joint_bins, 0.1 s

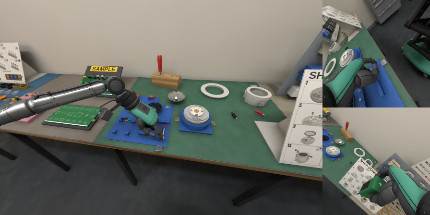R joints 146 82 -74 86 97 -110 -1, 405 -477 1195, 0 2 -100, 98 18 0, 37, tips 15 18 125, 24 70 125, 6 70 126, -10 43 56, -22 42 51. L joints 94 59 -83 112 103 -67 -42, 462 139 819, 0 13 -99, 0 99 13, 0, tips 33 -78 95, 29 -110 122, 5 -40 64, -10 -37 59, -22 -38 55. Torso joints 152. Base. Head 11 27. Camera 199 16 1198, 74 16 -66, 18 -98 -5

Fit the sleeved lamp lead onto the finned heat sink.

128 128 128 128 128 128 128 60 128 128 128 128 128 128 128 128 128 128 128 128 128 128 128 126 128 127 128 127 129 127 0 128 128 128 128 128 128 128 128 128 128 128 128 128 128 128 128 128 128 128 128 128
